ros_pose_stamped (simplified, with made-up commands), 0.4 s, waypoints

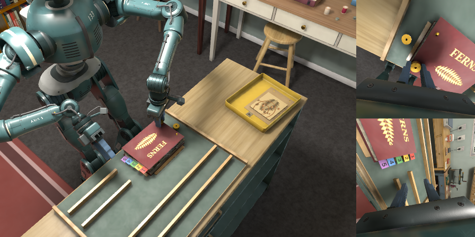R 484 -232 122, 79 0 -61, 61 0 79, 43. L 487 26 73, 0 0 -100, 30 -95 -1, 25. Base. Camera 1084 -568 1085, -42 49 -76, 76 64 0
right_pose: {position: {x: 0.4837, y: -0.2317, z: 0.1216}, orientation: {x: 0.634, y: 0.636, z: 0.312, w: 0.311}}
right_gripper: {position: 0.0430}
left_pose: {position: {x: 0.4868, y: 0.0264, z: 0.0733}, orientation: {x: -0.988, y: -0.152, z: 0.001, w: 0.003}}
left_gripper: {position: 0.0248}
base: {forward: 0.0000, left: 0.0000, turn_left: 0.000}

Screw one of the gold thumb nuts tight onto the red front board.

right_pose: {position: {x: 0.4837, y: -0.2316, z: 0.1220}, orientation: {x: 0.635, y: 0.635, z: 0.311, w: 0.311}}
left_pose: {position: {x: 0.4873, y: 0.0264, z: 0.0736}, orientation: {x: -0.958, y: 0.288, z: 0.000, w: -0.002}}
left_gripper: {position: 0.0000}
base: {forward: 0.0000, left: 0.0001, turn_left: 0.000}
